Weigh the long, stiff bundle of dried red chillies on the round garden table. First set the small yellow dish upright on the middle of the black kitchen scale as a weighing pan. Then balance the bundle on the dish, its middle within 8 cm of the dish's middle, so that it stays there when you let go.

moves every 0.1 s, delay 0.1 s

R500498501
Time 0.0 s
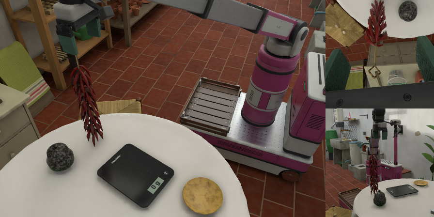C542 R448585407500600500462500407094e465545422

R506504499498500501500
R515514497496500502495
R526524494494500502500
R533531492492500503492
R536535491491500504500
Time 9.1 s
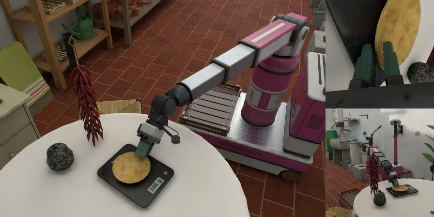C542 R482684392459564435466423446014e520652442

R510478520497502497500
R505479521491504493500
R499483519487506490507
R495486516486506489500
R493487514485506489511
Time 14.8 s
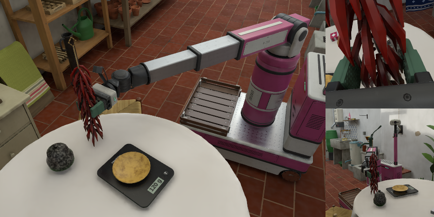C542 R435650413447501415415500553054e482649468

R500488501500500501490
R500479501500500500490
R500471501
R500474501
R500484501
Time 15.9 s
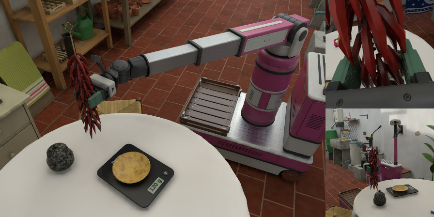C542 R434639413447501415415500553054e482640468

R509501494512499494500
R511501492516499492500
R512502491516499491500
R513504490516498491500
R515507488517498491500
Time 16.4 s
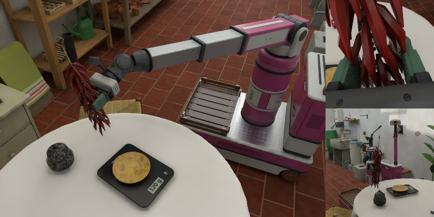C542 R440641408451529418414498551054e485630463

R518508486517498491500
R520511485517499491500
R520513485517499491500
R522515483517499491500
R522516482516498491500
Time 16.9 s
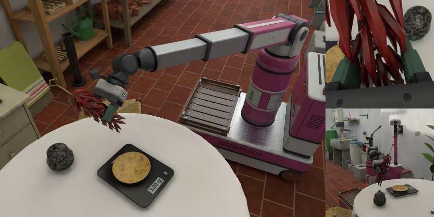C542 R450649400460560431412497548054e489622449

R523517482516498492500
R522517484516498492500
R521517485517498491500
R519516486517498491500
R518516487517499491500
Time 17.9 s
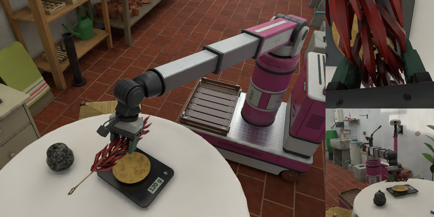C542 R470668385489597479408498540054e493623413

R514518492516498491500
R511519494514499493500
R507518497510499495500
R504511499505500497500
hold
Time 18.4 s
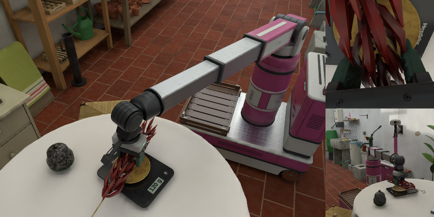C542 R475678382500600500408500538054e492631401

hold
hold
R500499501
R500502501
R500504501
R500504501
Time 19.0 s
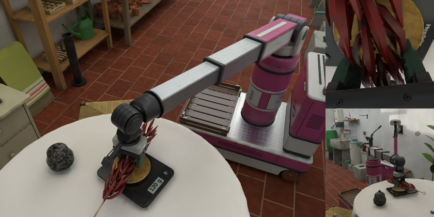C542 R475679382500600500408500538054e492632401

R500503501
R500503500
R500498501
hold
hold
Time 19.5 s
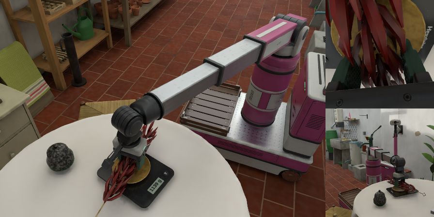C542 R475680382500600500408500538054e492633401

hold
hold
hold
R500499501500500500516
hold
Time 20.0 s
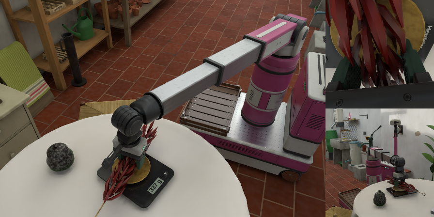C542 R475680382500600500408500538054e492633401

hold
hold
R500498500499500500524
hold
hold
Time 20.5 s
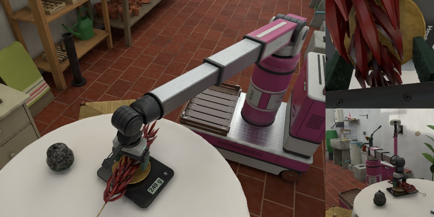C542 R475680382500600500408500538094e492633401

hold
R500494501
R500487501
R500476501
R500463501
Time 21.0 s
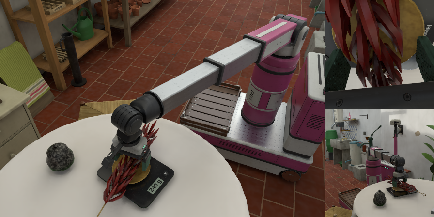C542 R475677382500600499408500538094e492628401

R500453501
R500446501
R500448501
R500455501
R499469501
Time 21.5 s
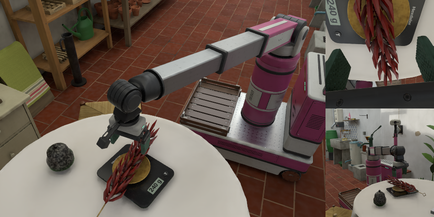C542 R475653382500600499408500538094e492606401

R500484501
R500495501
hold
hold
hold
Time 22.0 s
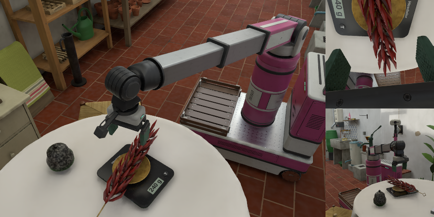C542 R475647382500600500408500538094e492603401

hold
hold
hold
hold
hold
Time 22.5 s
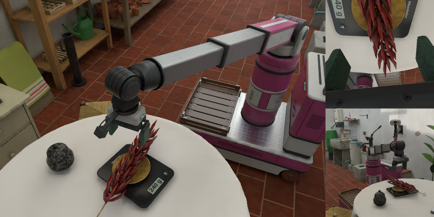C542 R475647382500600499408500538094e492603401

done
